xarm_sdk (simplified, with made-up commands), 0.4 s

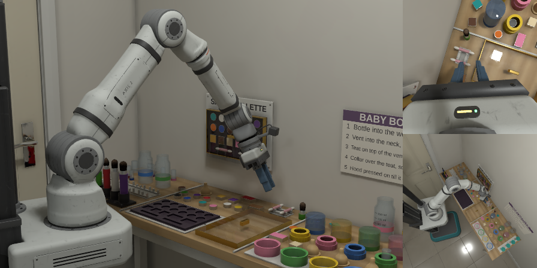R 644 0 92, 27 -35 -89, -77 -64 2, 28. Base. Camera -371 -1378 613, 48 85 -21, 87 -50 0
arm.set_servo_cartesian([643.8, 0.1, 92.4, 179.0, -26.6, -49.9])
arm.set_gripper_position(216)
base.move(0.0, 0.0, 0.0)

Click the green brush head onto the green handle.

arm.set_servo_cartesian([703.3, -65.3, 74.4, 179.8, -31.8, -53.0])
